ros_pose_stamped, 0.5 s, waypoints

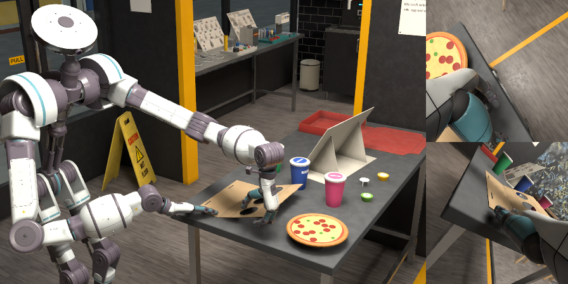R 580 85 783, 23 12 -97, 35 92 20, 35, tips 72 128 92, 38 178 119, 6 190 126. L 832 141 914, -65 2 -76, -76 2 65, 52, tips 21 -22 153, 30 -94 155, 6 -94 154. Base. Camera 1665 -1343 1878, -52 77 -37, 83 55 -2
right_pose: {position: {x: 0.5796, y: 0.0853, z: 0.7830}, orientation: {x: 0.188, y: 0.973, z: 0.082, w: 0.101}}
right_gripper: {position: 0.0354}
right_thumb: {thumb_x: 0.0724, thumb_y: 0.1278, thumb_z: 0.0916}
right_index: {index_x: 0.0376, index_y: 0.1775, index_z: 0.1191}
right_middle: {middle_x: 0.0062, middle_y: 0.1896, middle_z: 0.1256}
left_pose: {position: {x: 0.8319, y: 0.1407, z: 0.9143}, orientation: {x: 0.655, y: -0.671, z: -0.249, w: 0.243}}
left_gripper: {position: 0.0522}
left_thumb: {thumb_x: 0.0212, thumb_y: -0.0216, thumb_z: 0.1531}
left_index: {index_x: 0.0298, index_y: -0.0942, index_z: 0.1546}
left_middle: {middle_x: 0.0059, middle_y: -0.0943, middle_z: 0.1543}
base: {forward: 0.0000, left: 0.0000, turn_left: 0.000}

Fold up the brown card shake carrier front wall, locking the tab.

right_pose: {position: {x: 0.5799, y: 0.0806, z: 0.7693}, orientation: {x: 0.188, y: 0.977, z: 0.041, w: 0.093}}
right_gripper: {position: 0.0205}
right_thumb: {thumb_x: 0.0740, thumb_y: 0.1279, thumb_z: 0.0918}
right_index: {index_x: 0.0386, index_y: 0.1604, index_z: 0.1351}
right_middle: {middle_x: 0.0062, middle_y: 0.1857, middle_z: 0.1299}
left_pose: {position: {x: 0.8375, y: 0.1401, z: 0.8843}, orientation: {x: 0.646, y: -0.659, z: -0.275, w: 0.270}}
left_gripper: {position: 0.0524}
left_thumb: {thumb_x: 0.0209, thumb_y: -0.0213, thumb_z: 0.1531}
left_index: {index_x: 0.0298, index_y: -0.0951, index_z: 0.1545}
base: {forward: 0.0000, left: -0.0001, turn_left: 0.000}
